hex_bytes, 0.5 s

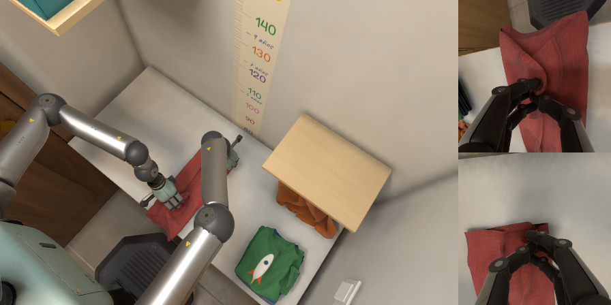R 5 1141 396, 13 98 14, 78 -1 -62, 0, tips 0 -6 144, 23 -5 144, 0 11 148, -23 -5 144. L -197 1129 221, 28 92 -27, -58 38 72, 0, tips 0 3 142, 23 0 143, 0 -13 148, -23 0 143. Base. Camera 1176, 1 94 35, 100 -1 0

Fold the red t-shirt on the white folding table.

7F380E802800800800FF68008008008008008008008008008008008008037E680A800800800FFD800800800800800800800800800800800800800800800
